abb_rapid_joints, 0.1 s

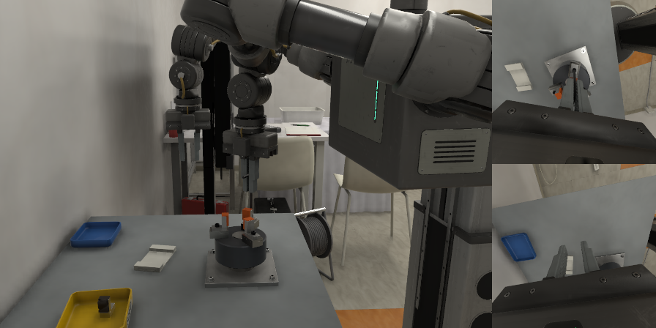R joints 118 43 -121 120 -71 13 -105, 460 -310 202, 0 0 -100, -100 3 0, 26. L joints 109 -17 -100 107 -69 12 87, 332 -97 180, 0 -1 -100, -78 62 0, 4. Torso joints 724. Base. Camera 460 784 457, -13 -96 -25, -99 13 0
T_ROB_R: MoveAbsJ [118.4,43.2,-121.1,119.7,-70.9,12.5,-105.1], vmax, fine, tool0;
T_ROB_R: g_MoveTo 26.2;
T_ROB_L: MoveAbsJ [108.6,-17.2,-100.2,107.4,-69.2,12.2,86.7], vmax, fine, tool0;
T_ROB_L: g_MoveTo 4.3;
Set_torso [723.9];
Set_base [0.0,0.0,0.0];

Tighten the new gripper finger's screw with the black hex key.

T_ROB_R: MoveAbsJ [118.3,43.2,-121.1,119.7,-70.9,12.4,-105.1], vmax, fine, tool0;
T_ROB_L: MoveAbsJ [108.2,-17.2,-99.9,108.0,-69.6,11.8,120.9], vmax, fine, tool0;
T_ROB_L: g_MoveTo 0.0;
Set_base [-0.1,0.0,0.0];
